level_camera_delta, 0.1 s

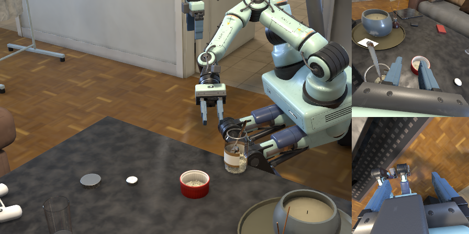R 56 619 1832, 0 100 0, -26 0 96, 94. L 95 744 1360, 2 47 -88, -100 1 -2, 38. Camera 931, -1 47 88, 100 2 0

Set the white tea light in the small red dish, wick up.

R500500500 L434526488519533498505
